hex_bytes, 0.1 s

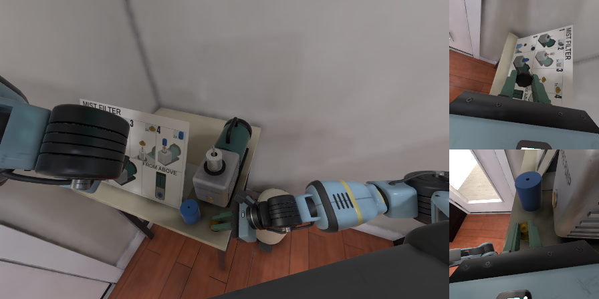R -25 516 185, -82 56 7, 8 0 100, 17. L -267 267 226, -57 67 47, 28 -38 88, 30. Base. Head -12 46. Camera 1306, 0 72 69, 100 0 0

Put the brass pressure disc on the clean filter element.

8C08157707C37F2828FFF800800800800800800CFF800800800800800
